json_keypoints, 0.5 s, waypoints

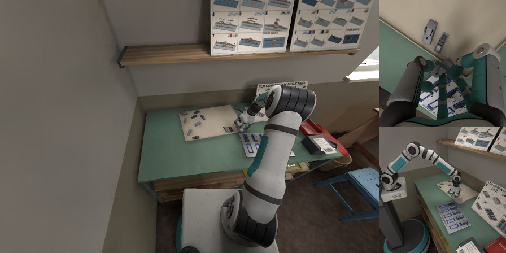R 630 -180 68, 2 19 -98, -11 -97 -19, 22, tips 0 -18 145, 25 -8 108, 11 15 150, -12 17 149, -25 -9 108. Base. Camera 20 186 794, 64 1 -77, 1 -100 0
{"arm": {"points": [626.9, -202.7, 186.1, 632.1, -159.6, 72.3, 627.2, -200.5, 64.3], "thumb": [0.0, -18.1, 145.3], "index": [25.3, -8.1, 108.2], "middle": [10.7, 14.6, 149.8], "ring": [-12.3, 16.7, 148.6], "little": [-25.4, -8.7, 108.3]}, "base": [0.0, 0.0, 0.000]}

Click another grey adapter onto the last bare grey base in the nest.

{"arm": {"points": [573.8, -252.1, 179.4, 572.3, -214.6, 64.7, 573.4, -241.0, 59.2], "thumb": [0.0, -11.8, 144.3], "index": [25.4, -8.1, 108.1], "middle": [9.2, 10.1, 147.8], "ring": [-11.6, 15.0, 147.9], "little": [-25.6, -8.5, 109.0]}, "base": [0.0, -0.2, 0.000]}
